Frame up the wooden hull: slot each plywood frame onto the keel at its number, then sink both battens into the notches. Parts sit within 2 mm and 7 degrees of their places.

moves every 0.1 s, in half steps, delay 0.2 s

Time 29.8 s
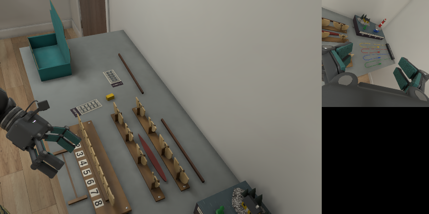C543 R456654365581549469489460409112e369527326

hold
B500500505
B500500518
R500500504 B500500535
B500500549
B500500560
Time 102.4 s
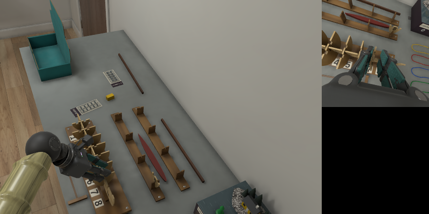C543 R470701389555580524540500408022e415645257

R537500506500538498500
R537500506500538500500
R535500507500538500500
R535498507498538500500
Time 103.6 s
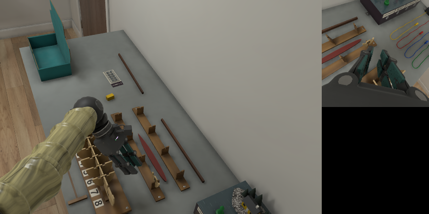C543 R495698392555579473457499410022e441609298

R535498507500536498500
R535498505500536498500
R535500505500538500500
R535502507500538500500
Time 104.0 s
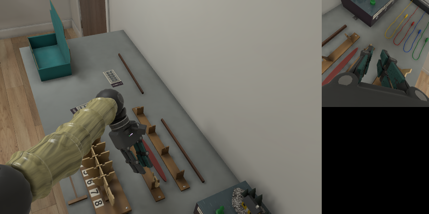C543 R503699394545579459433499426022e446606311

R531514507500534498500
R527526507500528498500
R518542504500518500500
R508552501500508500500
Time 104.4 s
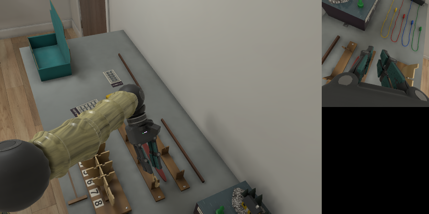C543 R511700395532579448415500448022e450606323

R502546500
R500530500
R498514500500500500500
hold
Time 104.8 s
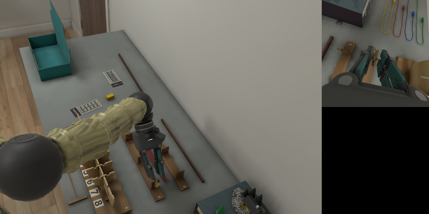C543 R513710395527579445410499456022e453610329

hold
hold
hold
R498498500500500500478
hold
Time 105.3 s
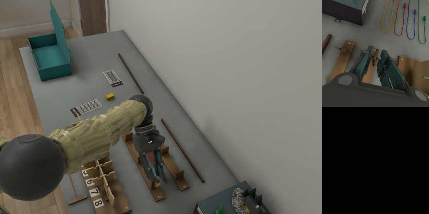C543 R513712395527579445410499456022e454611330

hold
R500500502
hold
hold
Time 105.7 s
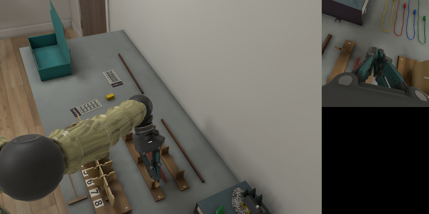C543 R513712395527579445410499456003e454611330

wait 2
R498480500
R498456500
R498432500
R494418499500496498500e486470475
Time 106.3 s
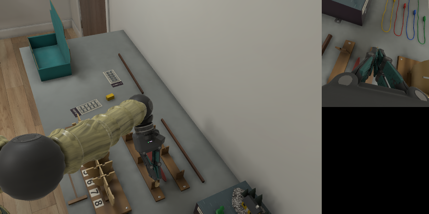C543 R513711395527579444410499456003e453610330

R485416495500486500500e482474460
R477428490498476500500
R473458487498468500500
R469486489500464500500
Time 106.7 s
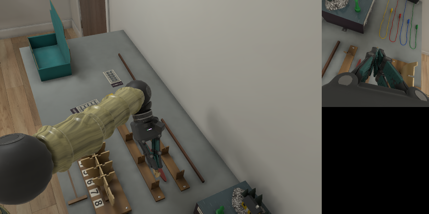C543 R512694395530579447413500451003e450604323

R467498487500462500500
R466500485500462500500
R466500485500464502500
R467498487500464502500
